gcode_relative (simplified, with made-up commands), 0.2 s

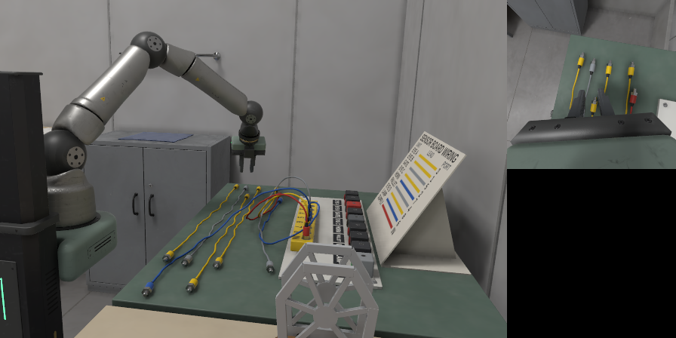R 577 -348 101, 44 12 -89, 27 -96 0, 24. Base. Camera -896 -620 413, 97 16 -21, 17 -98 3

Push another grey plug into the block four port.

G91 G1 X21.1 Y9.0 Z-14.8 A0.8 B-2.7 C-7.0 S23.9
